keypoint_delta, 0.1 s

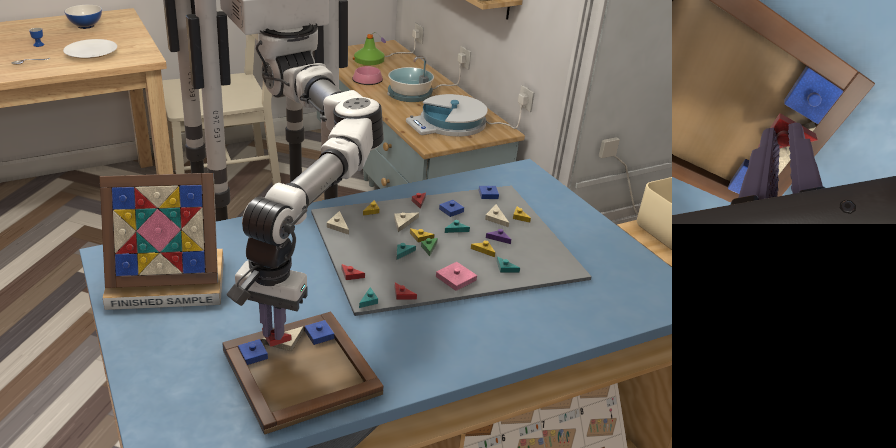R -98 872 1005, 1 100 0, -94 0 34, 11. Base. Camera 936, 1 54 84, 100 -1 0

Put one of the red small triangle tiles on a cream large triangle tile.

R500503499490499504510499497 B500500500
